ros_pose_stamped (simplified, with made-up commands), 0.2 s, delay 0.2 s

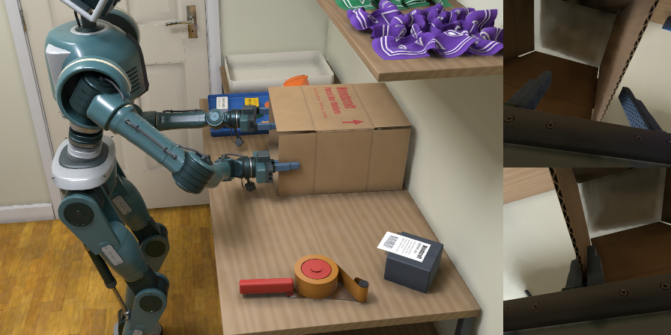R 578 -117 917, 100 0 0, 0 100 1, 3. L 567 178 923, 98 -18 4, 18 98 1, 100. Base. Camera 303 -1585 1828, 8 85 -53, 99 -11 -1
right_pose: {position: {x: 0.5780, y: -0.1170, z: 0.9171}, orientation: {x: 0.002, y: 0.709, z: 0.004, w: 0.706}}
right_gripper: {position: 0.0031}
left_pose: {position: {x: 0.5667, y: 0.1782, z: 0.9229}, orientation: {x: 0.066, y: 0.689, z: -0.064, w: 0.719}}
left_gripper: {position: 0.1000}
base: {forward: 0.0000, left: 0.0000, turn_left: 0.000}

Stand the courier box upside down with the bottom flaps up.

right_pose: {position: {x: 0.5780, y: -0.1172, z: 0.9166}, orientation: {x: -0.002, y: 0.708, z: -0.001, w: 0.706}}
right_gripper: {position: 0.0000}
left_pose: {position: {x: 0.5677, y: 0.1829, z: 0.9110}, orientation: {x: 0.059, y: 0.711, z: -0.053, w: 0.699}}
